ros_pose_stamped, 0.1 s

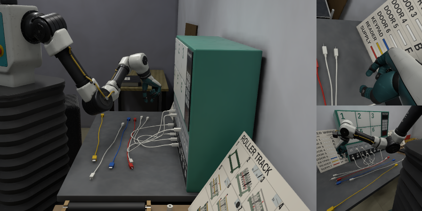R 462 -375 963, -10 3 -99, 93 -34 -11, 12, tips 15 28 124, 15 65 125, 6 44 74, -10 40 66, -21 39 60. Base. Camera -888 -1079 1386, 86 42 -28, 44 -90 2
pose: {position: {x: 0.4622, y: -0.3751, z: 0.9633}, orientation: {x: -0.818, y: -0.573, z: 0.035, w: 0.041}}
gripper: {position: 0.0118}
thumb: {thumb_x: 0.0155, thumb_y: 0.0277, thumb_z: 0.1244}
index: {index_x: 0.0154, index_y: 0.0648, index_z: 0.1253}
middle: {middle_x: 0.0059, middle_y: 0.0440, middle_z: 0.0743}
ring: {ring_x: -0.0099, ring_y: 0.0404, ring_z: 0.0662}
little: {little_x: -0.0215, little_y: 0.0388, little_z: 0.0598}
base: {forward: 0.0000, left: 0.0000, turn_left: 0.000}

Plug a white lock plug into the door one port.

pose: {position: {x: 0.4674, y: -0.3689, z: 0.9589}, orientation: {x: -0.840, y: -0.540, z: 0.004, w: 0.055}}
gripper: {position: 0.0097}
thumb: {thumb_x: 0.0155, thumb_y: 0.0307, thumb_z: 0.1239}
index: {index_x: 0.0153, index_y: 0.0630, index_z: 0.1248}
middle: {middle_x: 0.0058, middle_y: 0.0439, middle_z: 0.0741}
ring: {ring_x: -0.0099, ring_y: 0.0405, ring_z: 0.0659}
little: {little_x: -0.0213, little_y: 0.0388, little_z: 0.0598}
